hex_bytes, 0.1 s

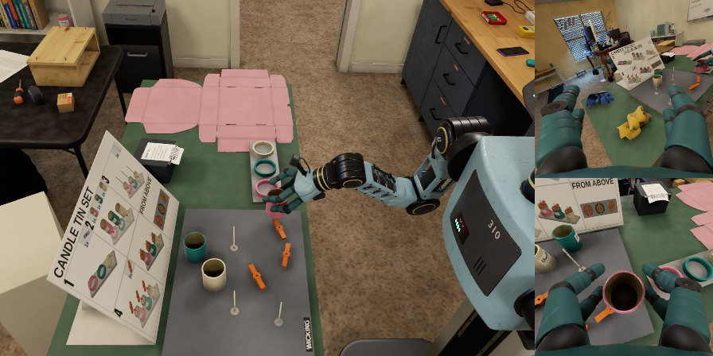R 56 799 756, -77 61 19, 24 0 97, 48, tips 19 -32 131, 19 32 131, -19 34 131, -19 -34 131. L 171 634 175, -83 16 53, 55 24 80, 112, tips 19 66 131, 19 -66 131, -19 -66 131, -19 66 131. Base. Camera 920, 3 70 71, 100 -5 0

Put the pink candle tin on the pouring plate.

820858829746806899922800800800800800800800800800800800800800800800800800800000800800800800800800800800800800800800800800800
